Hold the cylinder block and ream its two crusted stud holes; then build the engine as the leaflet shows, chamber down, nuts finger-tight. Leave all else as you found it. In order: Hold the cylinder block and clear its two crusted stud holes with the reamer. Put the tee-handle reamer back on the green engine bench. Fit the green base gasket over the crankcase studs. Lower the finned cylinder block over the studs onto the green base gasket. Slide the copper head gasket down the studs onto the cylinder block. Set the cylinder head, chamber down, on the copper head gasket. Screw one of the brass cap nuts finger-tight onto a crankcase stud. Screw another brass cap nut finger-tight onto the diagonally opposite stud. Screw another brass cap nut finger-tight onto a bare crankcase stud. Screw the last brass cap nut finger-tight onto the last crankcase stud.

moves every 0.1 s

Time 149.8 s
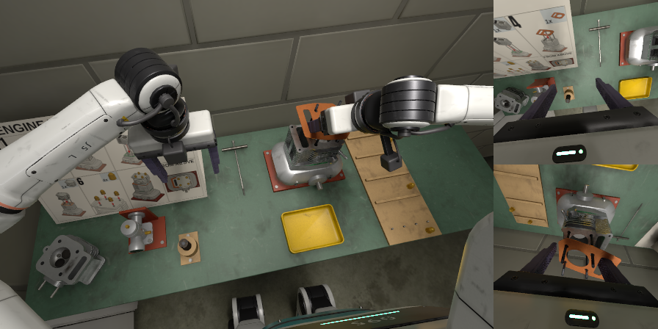C564 R551625338494587549401502483096e629560292 L471626306500600500598500520100e418570254

R499471478
R499466475
R498462472
R498466473
R501496494501500500500
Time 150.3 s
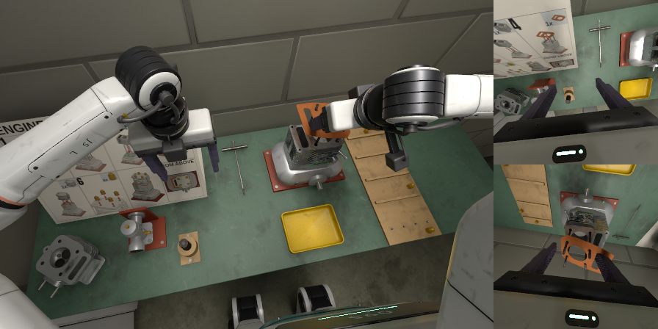C564 R551616334497587550401505485095e628554290 L471626306500600499598500520100e418570254

L501498496
hold
hold
hold
R502500500
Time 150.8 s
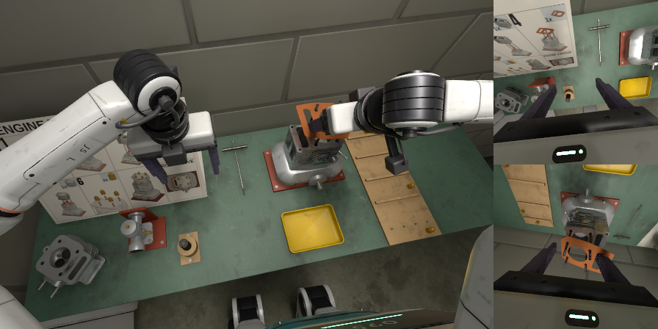C564 R552619335499587550401507486095e627556292 L471625305500600500598500520100e418570254

R502500502
R501500504
R500499505
R500499505
R500497503
